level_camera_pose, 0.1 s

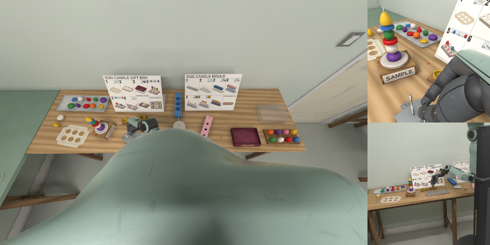R -372 788 312, -48 82 -29, -51 0 86, 0, tips 20 46 149, 22 65 151, 8 53 85, -14 49 76. Base. Camera 1714, 0 90 44, 100 0 0
R407697328452582471449500586000t500500500i500500500m500500500r500500500 B500500500

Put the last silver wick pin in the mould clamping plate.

R407697328451582471449500586000t501503499i500497499
